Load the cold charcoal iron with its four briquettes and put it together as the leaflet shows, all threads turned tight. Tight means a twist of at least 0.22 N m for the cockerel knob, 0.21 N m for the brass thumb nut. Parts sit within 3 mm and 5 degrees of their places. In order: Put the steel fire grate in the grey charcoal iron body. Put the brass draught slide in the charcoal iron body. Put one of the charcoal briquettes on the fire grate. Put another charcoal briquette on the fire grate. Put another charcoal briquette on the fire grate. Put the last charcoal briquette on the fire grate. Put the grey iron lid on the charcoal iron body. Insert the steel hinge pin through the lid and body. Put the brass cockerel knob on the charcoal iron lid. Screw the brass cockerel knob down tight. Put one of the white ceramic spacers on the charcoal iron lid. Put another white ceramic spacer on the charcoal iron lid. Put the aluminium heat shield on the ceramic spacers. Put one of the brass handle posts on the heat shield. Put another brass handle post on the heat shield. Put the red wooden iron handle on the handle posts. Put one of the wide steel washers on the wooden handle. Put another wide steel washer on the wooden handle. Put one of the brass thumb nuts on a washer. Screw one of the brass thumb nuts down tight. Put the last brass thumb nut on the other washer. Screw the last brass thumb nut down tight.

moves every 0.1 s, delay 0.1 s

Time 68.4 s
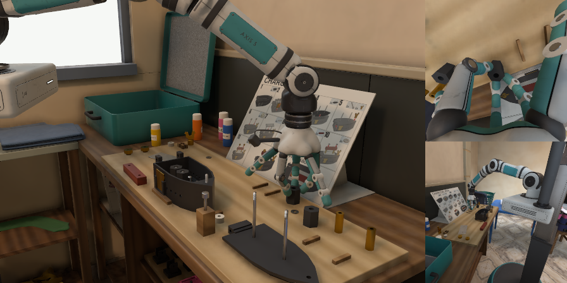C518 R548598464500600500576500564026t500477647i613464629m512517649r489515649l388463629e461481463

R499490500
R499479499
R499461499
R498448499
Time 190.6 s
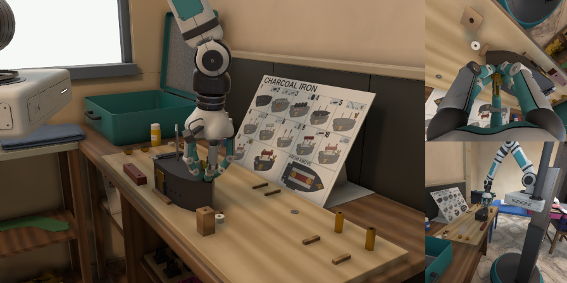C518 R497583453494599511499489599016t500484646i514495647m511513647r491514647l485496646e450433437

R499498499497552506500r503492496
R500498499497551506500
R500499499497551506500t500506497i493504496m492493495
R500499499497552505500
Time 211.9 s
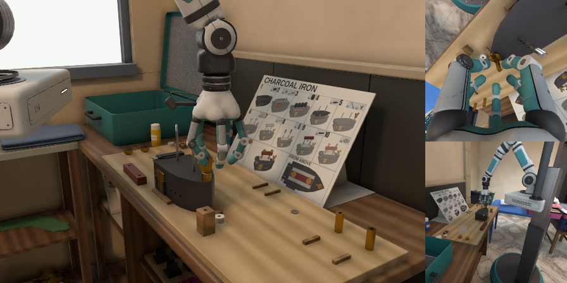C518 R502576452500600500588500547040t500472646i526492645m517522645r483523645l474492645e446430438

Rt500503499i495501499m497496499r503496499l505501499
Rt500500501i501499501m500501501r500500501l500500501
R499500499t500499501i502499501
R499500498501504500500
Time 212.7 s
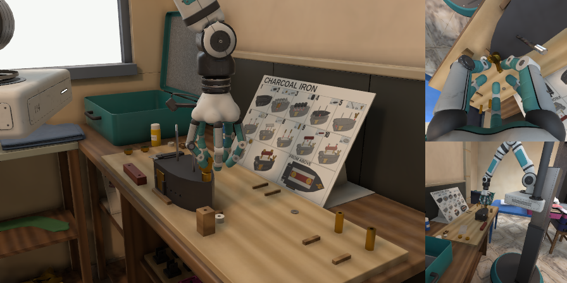C518 R502576451500600500595500531040t500472647i527491647m517523646r484522647l474492647e445429438

R498499495500519500500
R497499496500518500500
R497499496500518500500
R497499497500516500500
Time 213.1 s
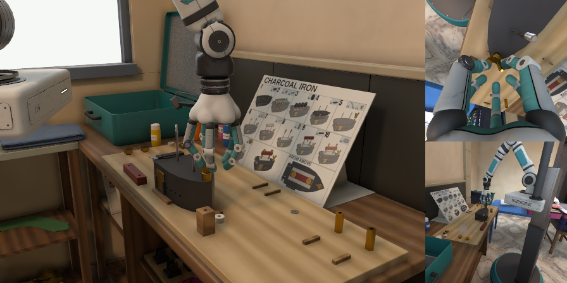C518 R501576450500600500600500503040t500472647i528491647m517523646r484522647l474492647e445429437

R497499497500514500500
R497499497500513500500
R497499497500512500500t500499500i498501499
R497499498500512500500
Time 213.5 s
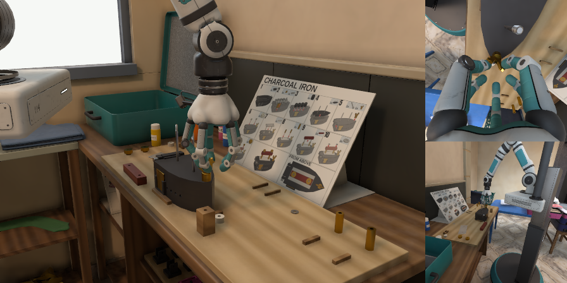C518 R500576449500600500598500481040t500472646i529491647m517523646r484522647l474492647e445429437

R497499498500513500500
R497499497500513500500i497501499
R497499497500512500500i497501499
R497499498500512500500
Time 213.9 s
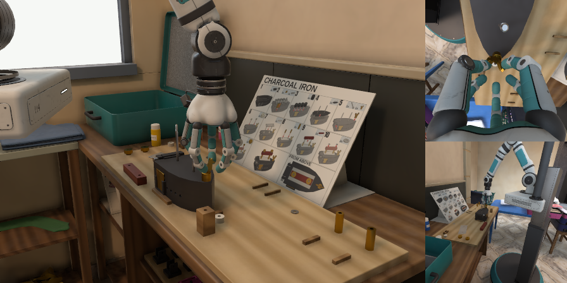C518 R499576448500600500593500463040t500472646i528491647m517523646r484522647l474492647e444428436

R497499498500513500500t500498501
R497499498500513500500i496502499
R497499498500512500500
R497499498500512500500
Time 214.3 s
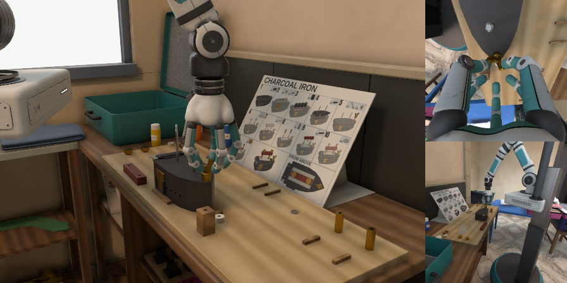C518 R499576447500600500584500446041t500471647i528491647m517523646r484522647l474492647e444428436

R497500498500513500500t500499500i496502498
R496500498500513500500
R496499499500512500500i495502498
R497499499500512500500
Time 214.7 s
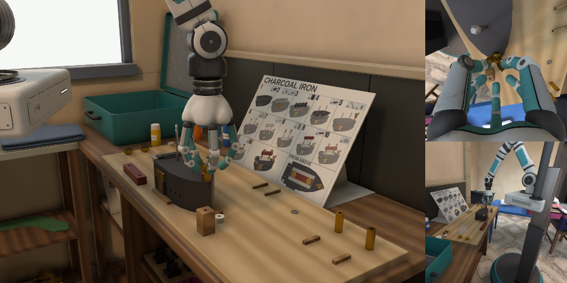C518 R497576447500600500572500431040t500472646i528491647m517523646r484522647l474492647e443428436

R497499499500513500500
R497499499500513500500
R497499499500512500500i494503498
R497499499500513499500
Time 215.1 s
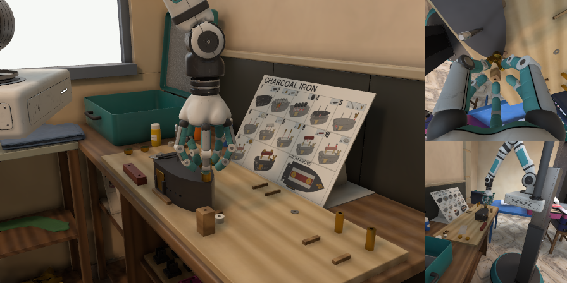C518 R496576447499600500558500418040t500472646i528490647m517523646r484522647l474492647e443427436

R497499499500513499500
R497499500500513500500i493503497
R497499500500513500500i493504497
R497499500500513500500i492504497
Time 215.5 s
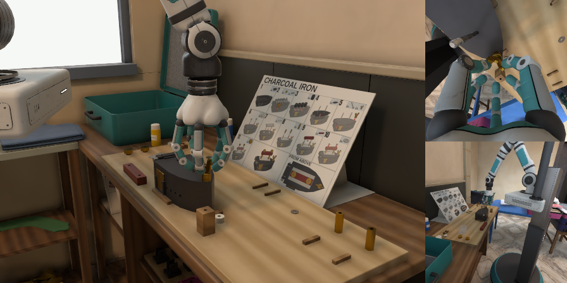C518 R495576447500600500543500410040t500472646i529490647m517523646r484522647l474492647e442427436

R498499500500513500500t500498501
R498499500501513500500
R498499500501513500500i491505496
R498499500500513500500t500497501i490505496
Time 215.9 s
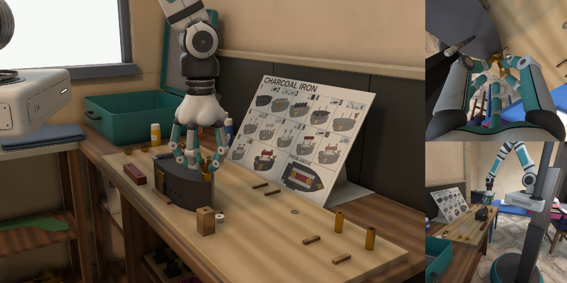C518 R494576448500600501523501403040t500473646i530490647m517523646r484522647l474492647e441427436

R498499501500513500500i489505496
R499499500500510500500i488506495
R500499500500506500500t500496501i487506495
R500499500500505500500
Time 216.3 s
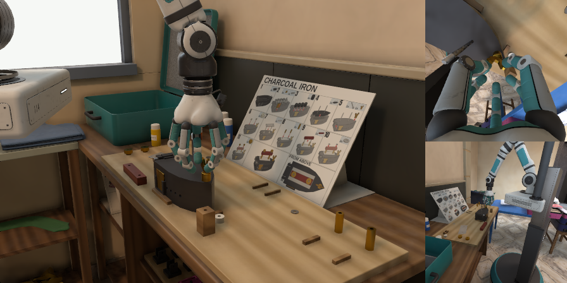C518 R493576448500600500509500400040t500473646i531490648m517523646r484522647l474492647e441426436

R500499500500505500500i486507494
R500499500500505500500i485507494
R500499499500505500500t500495502
Ri484507493
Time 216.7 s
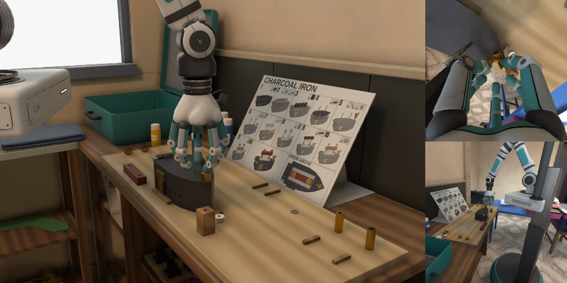C518 R493576448500600500504500400039t500473646i531490648m517523646r484522647l474492647e441426436

R501500499t500494502i483508493
hold
Ri482508492
R501499499500501500500t500492501i483508492m501501500r499502500l498499500
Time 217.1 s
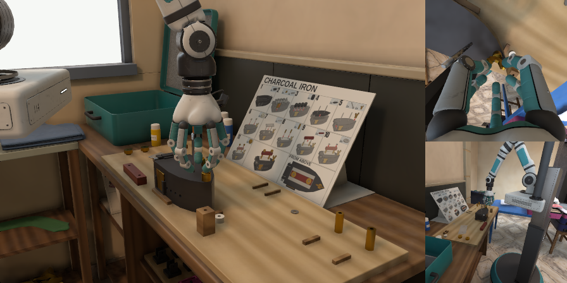C518 R493576448500600500502500400040t500473646i530490648m517523646r484522647l474492647e441426436

R502499499500496500500t500488501i486507493m503504500r497504500l495498500
R504500499500492500500t500484501i490506493m504506500r495506500l493498500
R504499498501490500500t500483502r496505500l494498500
R503498499501490500500t500483502i493506494
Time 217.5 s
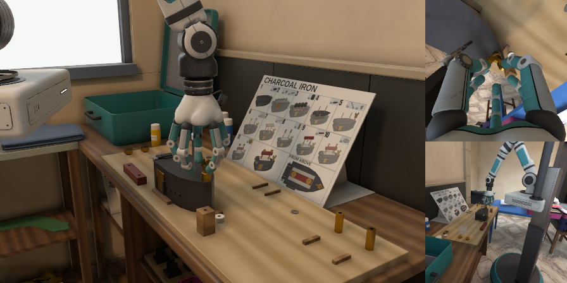C518 R493576448500600500513500401052t500466645i529490645m520528646r480528647l468489647e441427436

R503498500500491500500t500486502i494505495
R502499500500491500500i495504497
R501498500500492499500t500492502i498501500m499499500r501499500l502501500
R501497500500493499500t500502500i499500501m496495498r504495498l506502498
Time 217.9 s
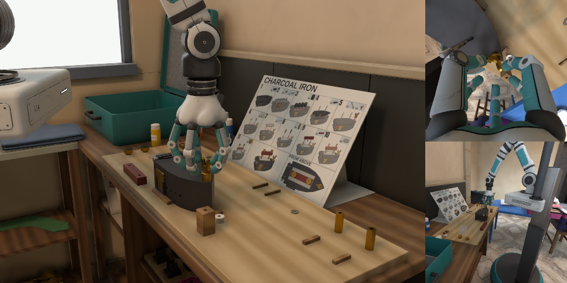C518 R495576447499600501526501403058t500460646i527493643m521529646r479529647l466489647e442427436

R500493500500495499500t500506498i498500500m495493497r505493497l508503497
R500488500500497499500t500507498i498499500
R499485500500498500500i500499500l503501499
R499485499t500499502i508497503m505506503r496506503l493497503
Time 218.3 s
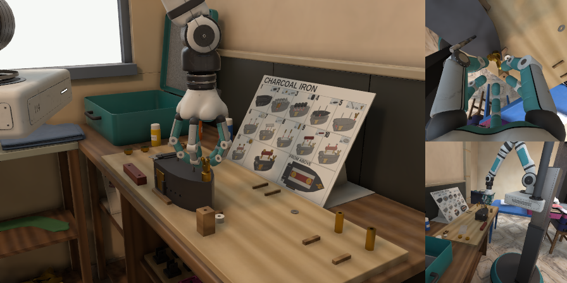C518 R495572448500600501531500405043t500466645i526492644m516522644r484522644l474492644e438425435

R499490498r495507503l492497503
hold
R499499499
Rl499500500
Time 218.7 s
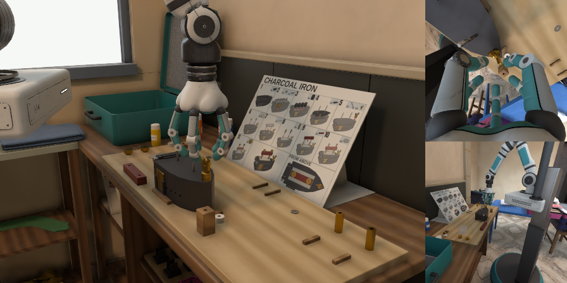C518 R495569448500600500532501405056t500464647i533489647m521529647r479529647l466489647e437424435

R499498499t500502500i498500500m498498500r501498500l502501500
R499491499t500506500i495502500m496495500r504495500l506502500
R499482500r505493500
R497468508500498500500t500506500i495502500m497495500r503496500l505502500
R494460519500495500500t500506500i495501500m497495500r503495500l506502500
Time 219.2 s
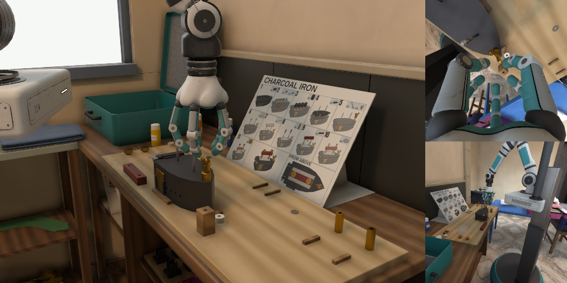C518 R495564448500600500532501405044t500470647i529491647m518525647r482524647l471491647e430421434

R490471536500493500500t500503500i497501500m499498500r501499500l503501500
R487488551500492500500t500506497i491503496m494492496r506491496l510503496
R486497558500491500500t500501500i498500500m499499500r501498500l502500500
R486499559500491500500t500503499i496501498m497496498r503497498l504501498
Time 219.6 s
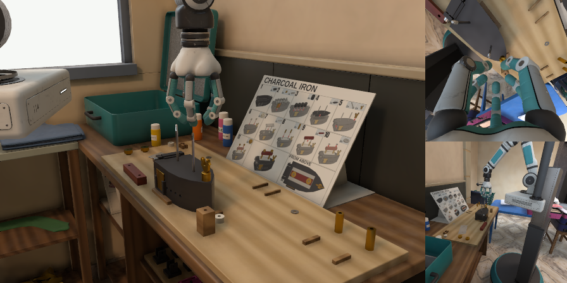C518 R490554466500600500542500409031t500476645i523493645m514519645r486518645l478493645e424419439

R486500559501490500500t500507497i492503496m494492496r505493496l509503496
R485502558501489501500t500499501i501500501m501502501r499502501l498500501
R485505558501489501500m503504502
R485510558501489500500
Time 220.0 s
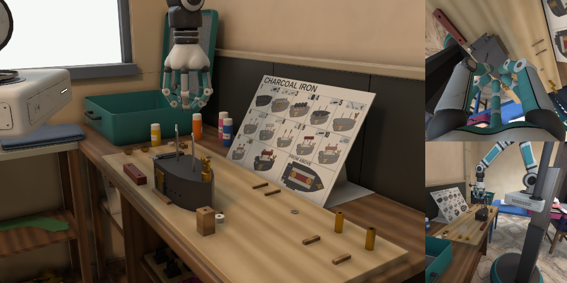C518 R485554489500600499554499416022t500480644i518494643m511515644r489515644l483494644e425421447

R485515556501488500500l497499501
R486519555501488500500
R487520555502488500500
R486521555502488500500
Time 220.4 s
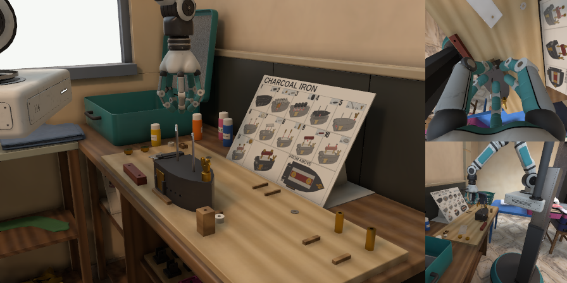C518 R479560515500600499568499427033t500475647i523493646m515520646r486520646l476493647e428427461

R486521555501488500500
R486521555501489500500
R486520555501489500500
R486520555501490500500
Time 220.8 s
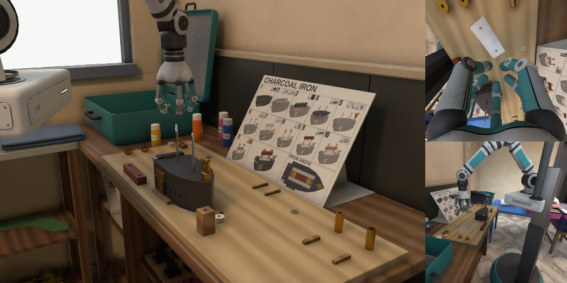C518 R473570543500600500581500442034t500475647i523493646m515520646r485520646l476493647e431441481

R486521555501491500500
R486521554501491500500
R487522551501492500500
R488522544501494500500
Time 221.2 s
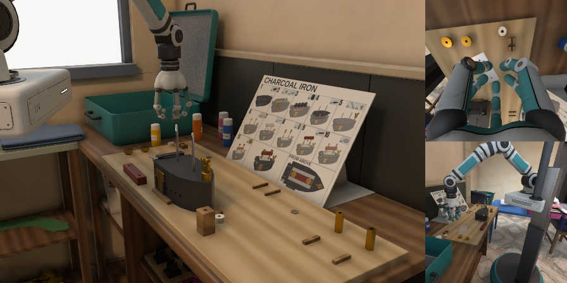C518 R468578565500600499588500453034t500475647i523493646m515520646r485520646l476493647e430454492

R492520529501496500500
R496515514
R499508505
hold
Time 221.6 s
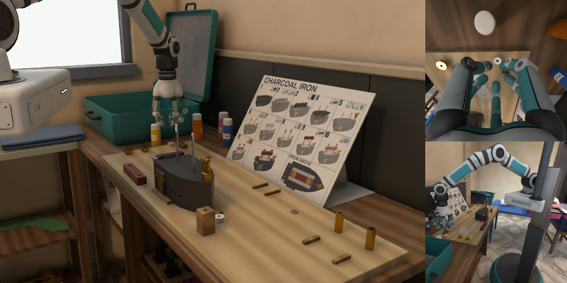C518 R464588579500600499591500459034t500475647i523493646m515520646r485520646l476493647e430468501

hold
hold
hold
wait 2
R499508499
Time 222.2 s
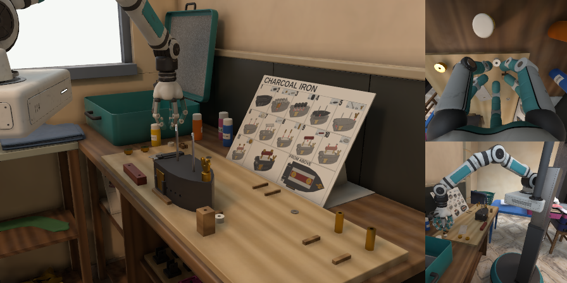C518 R464588579500600500591500458034t500475647i523493646m515520646r485520646l476493647e430468501

R500519499
R500527499
R500529499
R499523499
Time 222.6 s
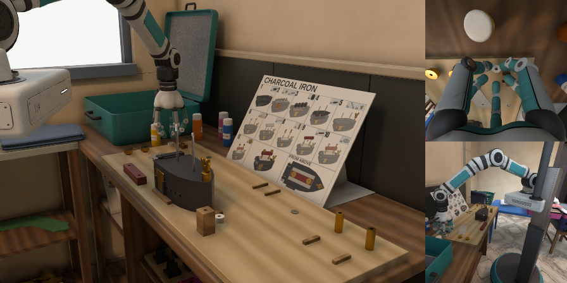C518 R464599579500600500591500458034t500475647i523493646m515520646r485520646l476493647e431476504

R499514499
R499505499
R499501498
hold
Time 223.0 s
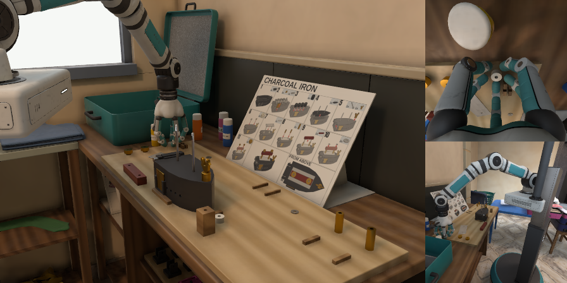C518 R464603579500600500591500458034t500475647i523493646m515520646r485520646l476493647e431478505

hold
Rt500502500i499500500m499499500r501499500l502500500
Rt500506500i496501500m497497500r503496500l505501500
hold
Rt500506500i496501500m497496500r503496500l505502500
Rt500506500i495501500m498496500r503496500l505502500
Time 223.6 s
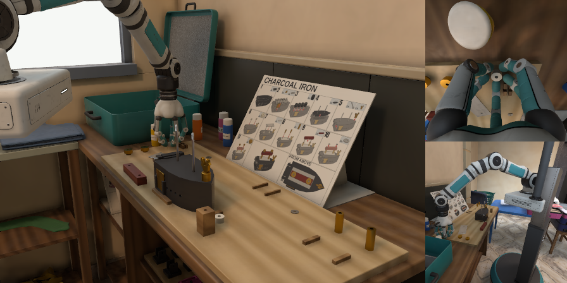C518 R464603579500600500591500458025t500481647i520493646m512517646r488517647l480493647e431478505

Rt500506500i496501500m498496500r503496500l505502500
Rt500506500i495502500m497496500r503496500l505502500
Rt500501499i495502500m500501500r500499500l506502500
Rt500504497i497501498m497497498r503496497l504501498
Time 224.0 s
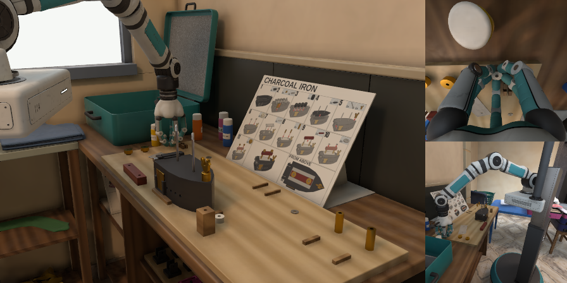C518 R464603579500600500591500458018t500485648i516494647m511515647r489515648l484495648e431478505

Rt500508495i493503495m495492495r506492494l508502494
Rt500511495i488504493m492488493r509488492l512503492
Rt500509496i490503494m493490494r507490494l510503494
hold
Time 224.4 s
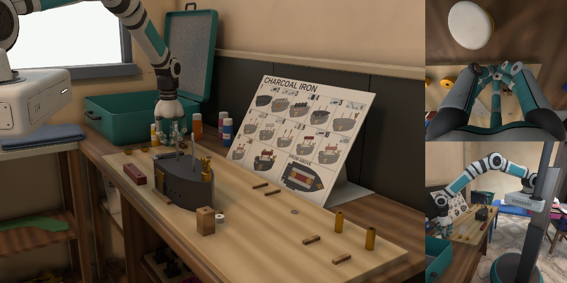C518 R464603579500600500591500458017t500486647i515495646m511514647r490514647l486496646e431478505

hold
R499490499i490504495r508490494
R500480498t500509495m492490493l510502494
R501467490i490504494r508490493l511502494
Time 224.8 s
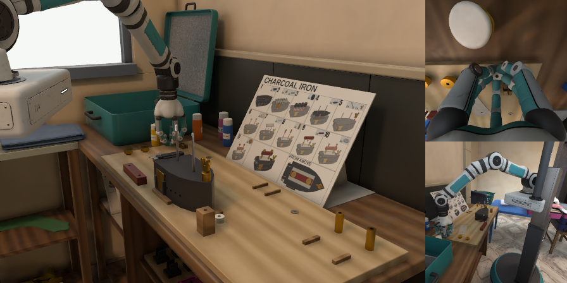C518 R464601579500600500591500458017t500486647i515495646m511514647r490514647l486496646e431475504

R502459478m492489493
R505461463i489504494r508489493
R507468450
R508472445
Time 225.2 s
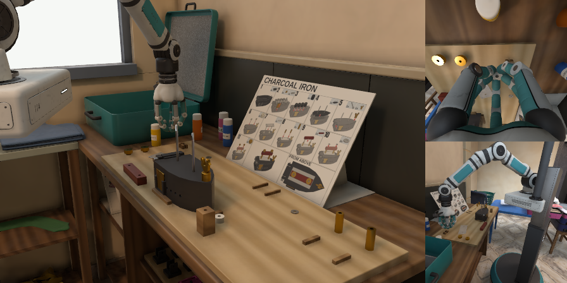C518 R466587570500600501591500458016t500486647i515495646m511514646r490514647l486496646e431461497

R508474443
R507475443
R507475443
R508475443
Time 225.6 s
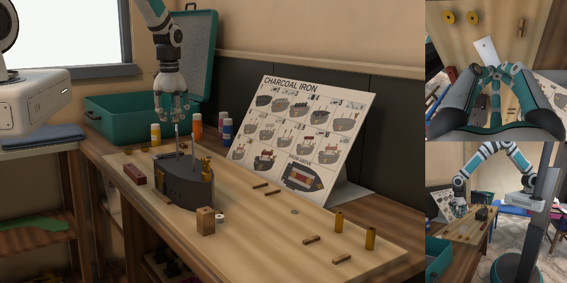C518 R470574543500600501591500458016t500486647i515495646m511514646r490513647l486496646e430438478

R508475443
R508475443
R508475443
R508475443
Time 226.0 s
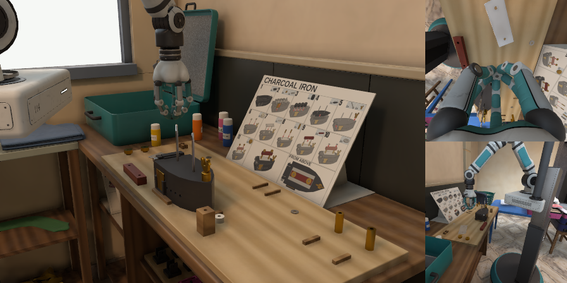C518 R474563518500600501591500458016t500486647i515495646m510514646r490513647l486496646e427426460

R508475443
R508478445i489505494r509490493
R507482450
R505491463
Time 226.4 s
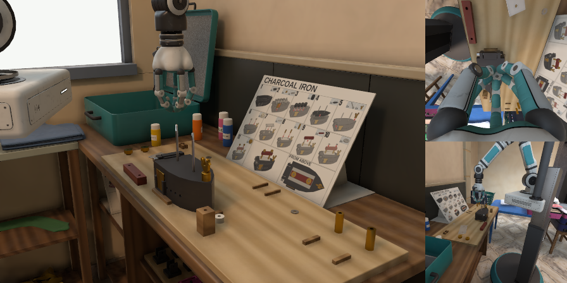C518 R477554494500600501591500458016t500486647i515495646m511514646r490514647l486496646e420419445

R503500478
R502502490
hold
hold
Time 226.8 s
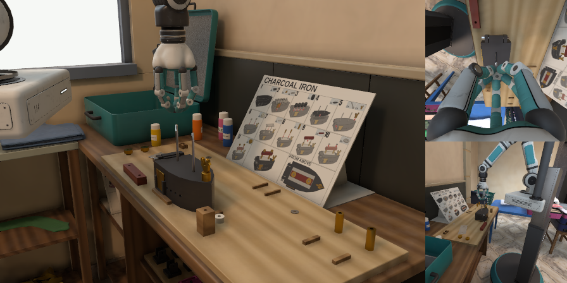C518 R478553485500600500591500458016t500486647i515495646m511514646r490514647l486496646e419419443

hold
hold
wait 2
R499505499
R498512499
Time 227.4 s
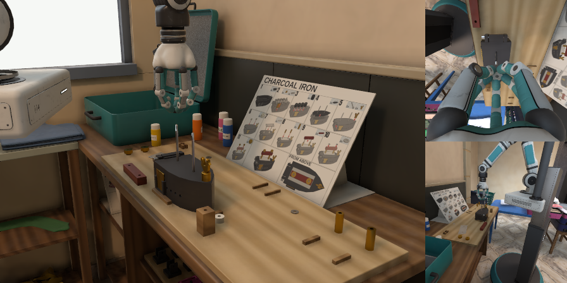C518 R478553485500600500591500458016t500486647i515495646m511514646r490514647l486496646e419419443

R498514498
R498513498501500500500
R498511498
R499508499
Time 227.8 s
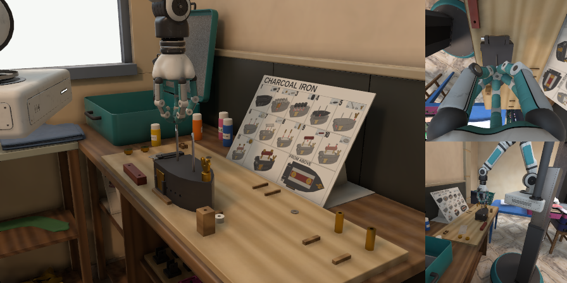C518 R478560485500600501591500458016t500486647i515495646m511514646r490514647l486496646e423420446

Ri489506493l511502494
hold
R500499499
hold
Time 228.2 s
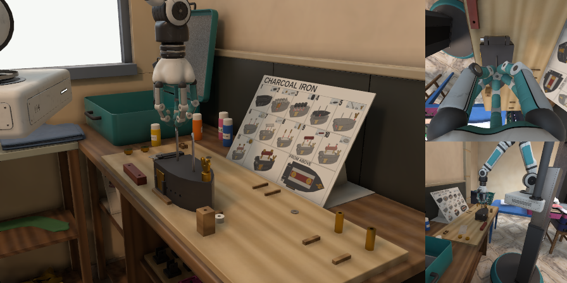C518 R478561485500600501591500458016t500486647i515495646m510514646r490514647l486496646e424421446

hold
R499499499
R499501499
R499506499
R499513499
R499521499
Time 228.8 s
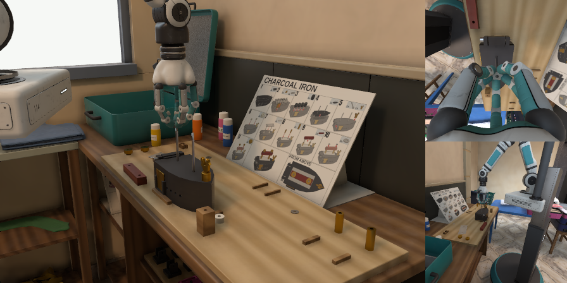C518 R478563485500600501591500458016t500486647i515495646m510514646r490514647l486496646e425421447

R499526499
R500529499
R500528499
R499525499
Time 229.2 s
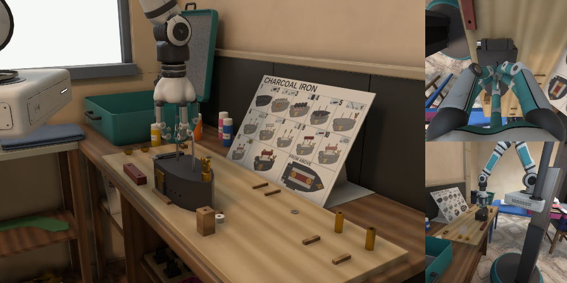C518 R478576485500600500591501458016t500486647i515495646m510514646r490514647l486496646e435427454

R499520499
R499513499
R499506498
hold
